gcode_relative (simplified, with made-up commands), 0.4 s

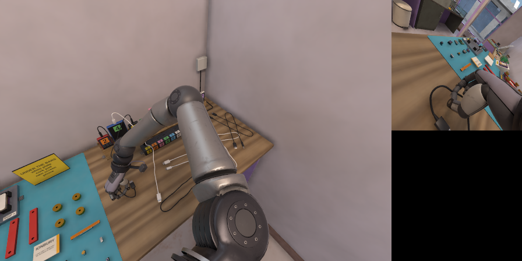R 447 -164 878, -14 3 -99, 23 97 0, 0, tips 15 31 91, 16 42 92, 5 38 53, -8 36 47. Base. Head -63 46. Camera 87 -74 1493, 31 -61 -72, -89 -45 0

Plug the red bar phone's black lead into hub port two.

G91 G1 X18.6 Y-0.7 Z-18.3 A0.2 B-0.1 C3.0 S0.0
M100 (thumb) -2.2 -13.6 4.6
M100 (index) -3.2 16.4 4.4
M100 (middle) 0.0 -0.5 3.1
M100 (ring) 0.0 -0.7 3.3
